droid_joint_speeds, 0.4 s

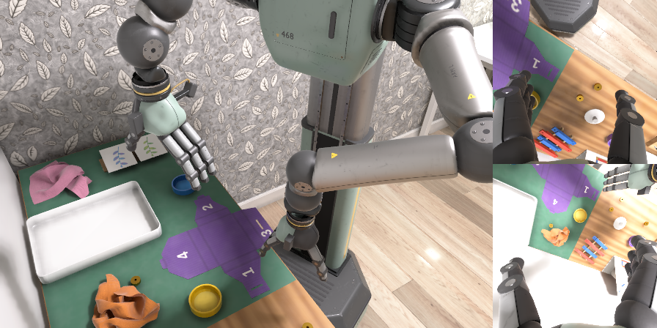R joints 124 5 -121 79 -70 39 66, 585 -30 1229, 0 0 -100, -9 100 0, 126, tips 0 -89 136, 23 87 138, 0 87 138, -23 87 138. L joints 77 40 -105 110 -69 -15 71, 424 170 919, -2 -5 -100, -6 100 -5, 126, tips 0 76 145, 23 -74 147, 0 -74 147, -23 -74 147. Torso joints 881. Base. Camera 951 448 1705, -60 -48 -64, -60 80 -2

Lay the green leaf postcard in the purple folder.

[0.00, 0.00, 0.00, 0.00, 0.00, 0.00, 0.00, 0.00, 0.000, 0.000, 0.000, 0.000, 0.000, 0.000, 0.000, 0.000, 0.000, 0.000, 0.000, 0.000, 0.06, -0.10, -0.09, -0.02, 0.00, -0.07, 0.25, 0.00, 0.000, 0.000, 0.000, 0.000, 0.000, 0.000, 0.000, 0.000, 0.000, 0.000, 0.000, 0.000, -0.001, 0.000, 0.000, 0.000]
